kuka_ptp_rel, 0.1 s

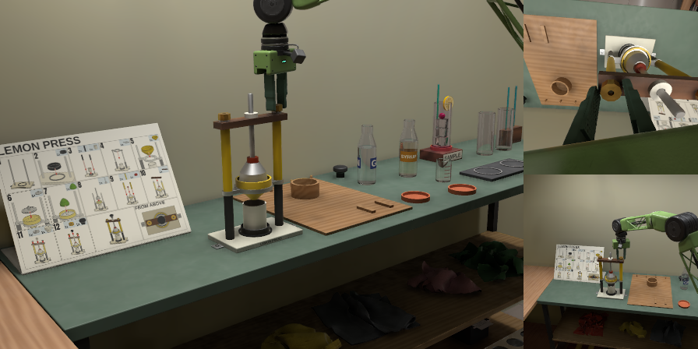R joints -7 32 77 0 71 -151, 910 100 302, 0 0 -100, 39 92 0, 35. Torso joints 560. Base. Camera 626 1560 536, 21 -94 -25, -98 -21 -3

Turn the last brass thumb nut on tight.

PTP_REL {A1 0.00, A2 0.01, A3 -0.01, A4 -0.01, A5 0.00, A6 -0.22}
GRIP(17.3)
